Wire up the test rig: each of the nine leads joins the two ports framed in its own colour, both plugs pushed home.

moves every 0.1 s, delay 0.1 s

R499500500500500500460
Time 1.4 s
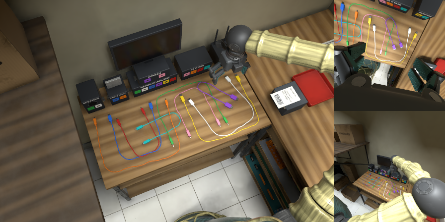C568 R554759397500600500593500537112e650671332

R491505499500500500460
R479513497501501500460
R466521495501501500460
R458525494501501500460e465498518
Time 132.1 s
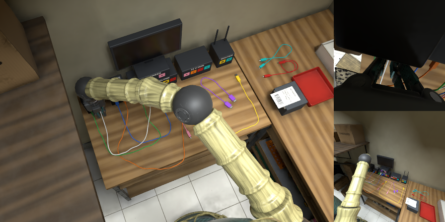C568 R418814380501600500593499537015e513699337

R500499501500500501500
R500500500
hold
hold
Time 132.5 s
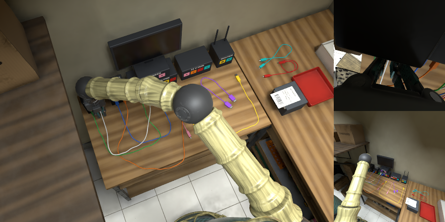C568 R418814380500600500593500538015e514698337

hold
R500499500500500500510
R500499500500500500507
R500500500
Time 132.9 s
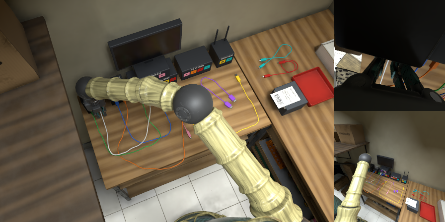C568 R418814380500600500593500537024e514698337

hold
R500499500
R501491499
R503484497
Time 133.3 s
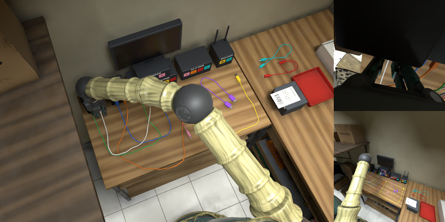C568 R418814380500600500593500537022e514698337

R514483494500501500500
R527488493500503500500e521475500
R541494496500505500500e529472503
R551498501500506500500e533472504
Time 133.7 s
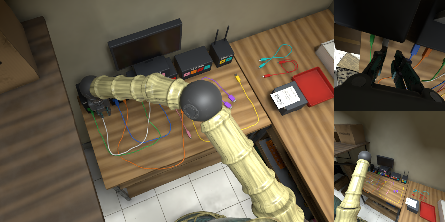C568 R428808378500600500594500534022e522687336

R556500503500506500500
R556501503499507499500
R555500502499507499500
R554500502500507499500e533478502
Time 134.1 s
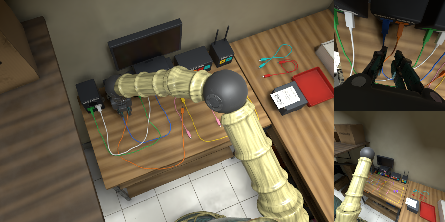C568 R452808379500600500597500524022e537675337

R555500503500506499500e533480502
R555500503500506499500e532481500
R554501503499507500500e532483499
R555500503499507500500e532484498
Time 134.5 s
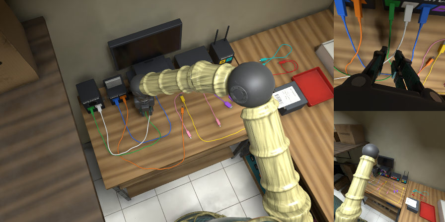C568 R473808380500600500599500516022e548669337

R555500503500506499500e532485498
R555501502500506499500e531486498
R554504502500506499500e530489499
R552509502500506499500
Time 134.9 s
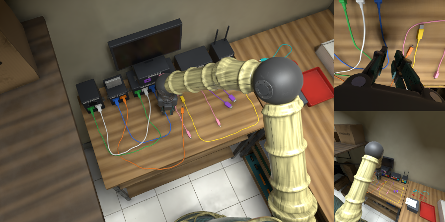C568 R497809381499600500600501506022e562662336

R542515502
R530518502
R515513501
R505504500
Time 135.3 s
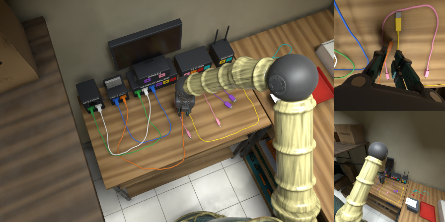C568 R514815382500600500600500502022e571661338

hold
hold
hold
hold
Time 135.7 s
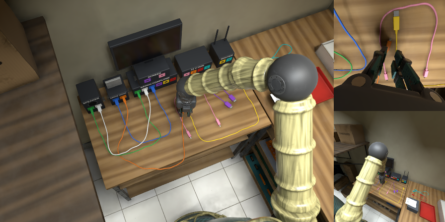C568 R514816382500600500600500502022e571661338

hold
R495510500500503500500
R490520501500505500500
R492522501
R497517500500501500500
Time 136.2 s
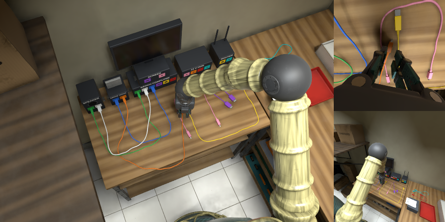C568 R511821382500600500600500498022e565665340

R501508499
hold
hold
R499500500500500500478
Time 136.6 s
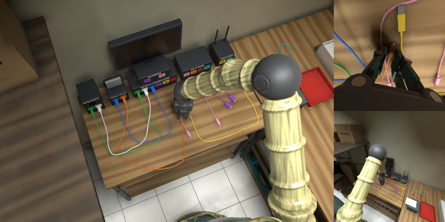C568 R511824382500600500600500498022e564666341

R500500500
hold
hold
hold
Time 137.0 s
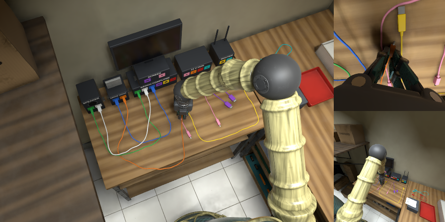C568 R511824382500600500600500498011e564666341

hold
R502486503
R506474508500499500500e522488495
R515474517500493500500e534493502
R524483527500487500500e540502510
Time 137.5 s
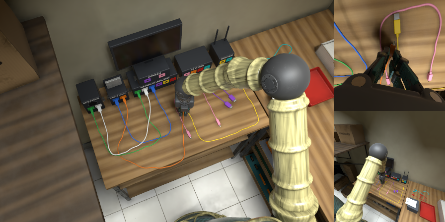C568 R513817384500600500600500499011e568664340

R530491534500484500500
R531495536500484500500
R531497537500484500500
R530499539500484500500
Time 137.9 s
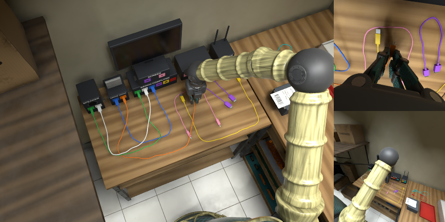C568 R526813399500600500597500523011e586666345

R519501540500488500500e525520517
R505501539501493500500e510520517
R494500532e498516513
R491499522e493512509
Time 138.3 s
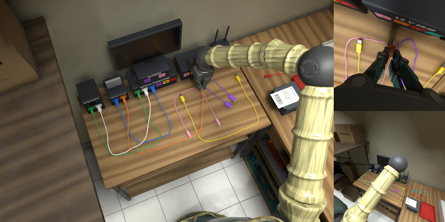C568 R532814417500600499593501538011e597676354

R494499512
hold
R499499500500500500500
hold
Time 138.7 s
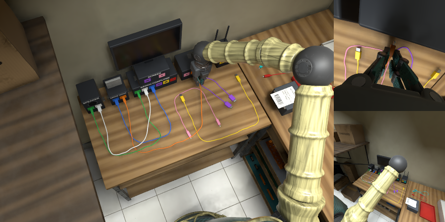C568 R531814421500600500593500537011e596678356

hold
hold
R498499502
R497499505
R496500506
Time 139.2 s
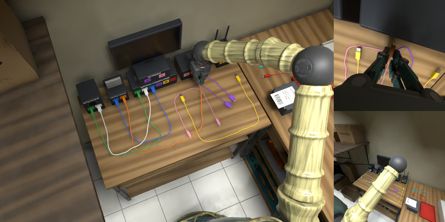C568 R531813421500600500593500537011e596678356

R497500506
R497499508501500500500
R496500510
R495500511502500501500
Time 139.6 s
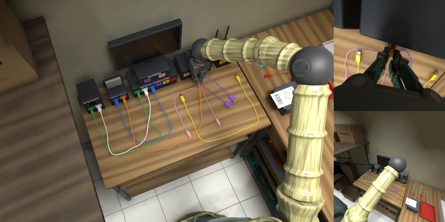C568 R529813424500600500593500537011e594680357

R494500513503500501500
R495500510503500501500
R496500509
R498500505502500501500
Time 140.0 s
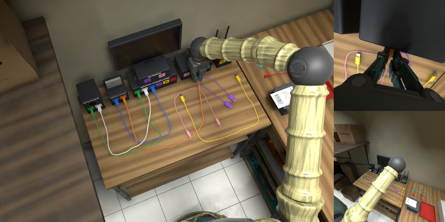C568 R529813425500600500593500537011e593681357

R500500501500500500500
R500500500
hold
hold
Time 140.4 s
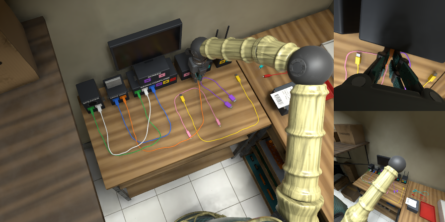C568 R529813425500600500593500537011e593680357

R499500500500500500510
R499500500500500500507
hold
hold
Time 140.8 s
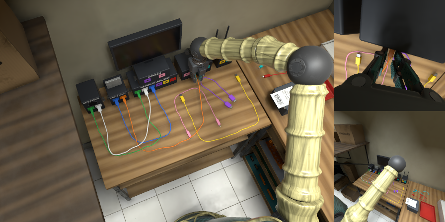C568 R529813425500600500593500537018e593680357

R500495499
R500486498
R499483491500500501505e509489492
R497487481501500501500e507485489
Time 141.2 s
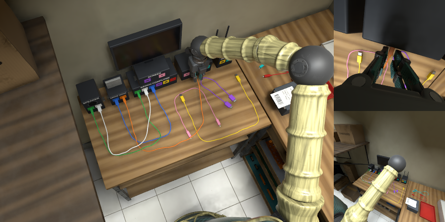C568 R529809424500600500593500537019e595677355

R492494471503500501500e498481485
R484500463504500501500e487478483
R479505459504500501500e479480483
R478512460504500501500e473484485
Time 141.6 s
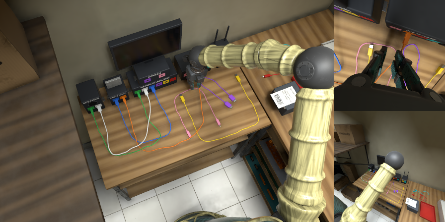C568 R524808411498600505593500537023e593671350

R482518466503501501500
R487519475
R492514484
R497507493
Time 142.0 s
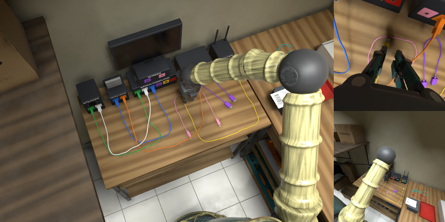C568 R517816398497600508593499536023e579666345

hold
hold
hold
hold
hold
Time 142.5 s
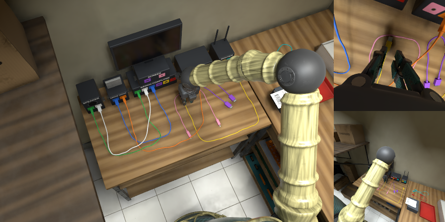C568 R516816397497600508593500536023e579667345

R496510498500499500500
R492519498
R494521499
R498516500
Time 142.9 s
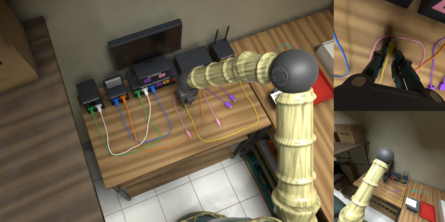C568 R514823397497600508593500537023e575670347

R500508499
R500502499
hold
R500500499500500500477
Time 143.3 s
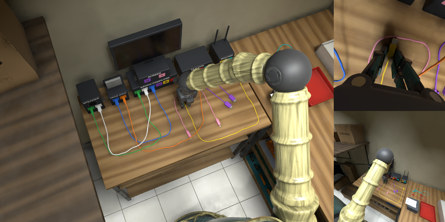C568 R514825397497600508593500537023e573671348

R500500500
hold
hold
hold
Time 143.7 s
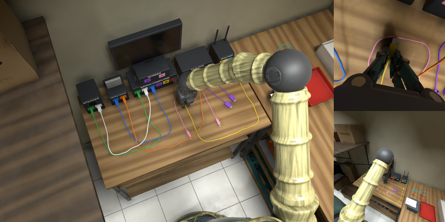C568 R514825397497600508593500537014e573671348

hold
R497486500
R492473500e511489493
R480468501e505490493
R469472505
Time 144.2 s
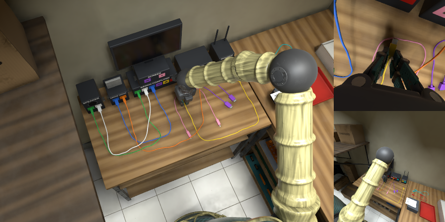C568 R510816397497600508593500537014e576668346

R467482513
R473492518
R484504517
R492511512
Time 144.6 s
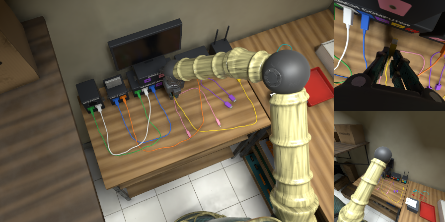C568 R499811403497600508593500537014e571669346

R497509506
hold
hold
R499499502
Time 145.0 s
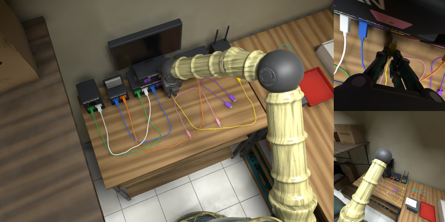C568 R498814405497600508593500537014e569673349

R498500505
R497500507
R497499508
R496499510
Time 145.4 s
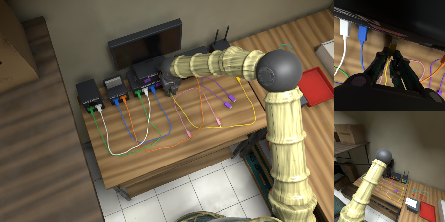C568 R497814408497600508593500537014e569674350

R495500512501500501500
R494500513502500501500
R495500512503500501500
R496499509
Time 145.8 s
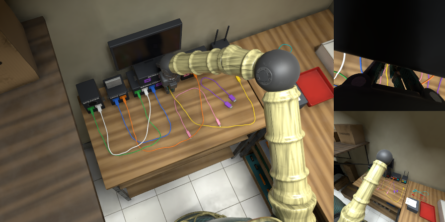C568 R496814411497600508593500537014e568676351

hold
R498499504501500501500
R500499500500500501500e506501501
R500499499500500500500
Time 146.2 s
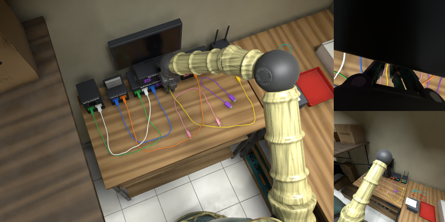C568 R496814411497600508593500537014e569676351

hold
hold
R499499500500500500510
R500499500500499500507
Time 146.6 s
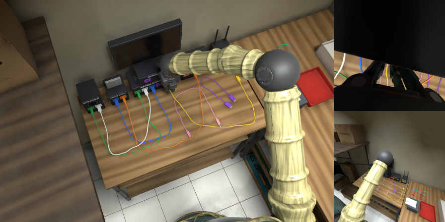C568 R496814411497600508593500537014e569676351

hold
R500500499500500500500
R500499499
R501491498
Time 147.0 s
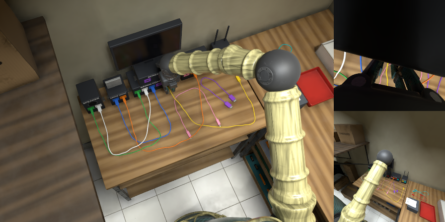C568 R496814411497600508593500538021e569676351

R502484496500499500507
R507486489500496500500
R512493484500489500500
R519498487500474500500
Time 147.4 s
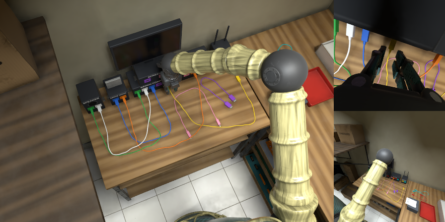C568 R498809407497600508591500542028e572673349

R524500493499460500500e553510516
R527500496499454501500e561518520
R528500497499453501500e561522517
R526500496500453500500e556524514
